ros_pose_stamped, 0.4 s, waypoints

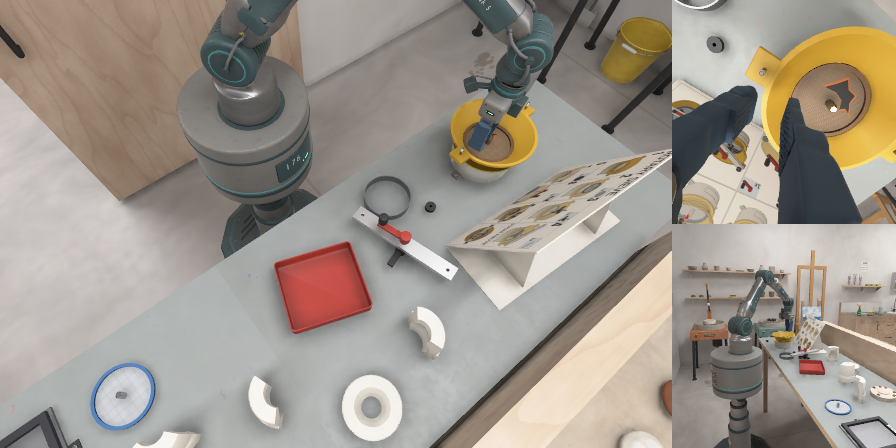R 569 213 179, 0 -1 -100, 3 100 -1, 28. Base. Camera 640 -478 928, -26 36 -90, 81 58 0
pose: {position: {x: 0.5694, y: 0.2125, z: 0.1791}, orientation: {x: -0.014, y: -1.000, z: 0.004, w: 0.000}}
gripper: {position: 0.0276}
base: {forward: 0.0000, left: 0.0000, turn_left: 0.000}

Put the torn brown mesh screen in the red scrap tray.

pose: {position: {x: 0.5787, y: 0.2995, z: 0.1365}, orientation: {x: -0.006, y: -1.000, z: -0.001, w: 0.000}}
base: {forward: 0.0004, left: 0.0009, turn_left: 0.000}
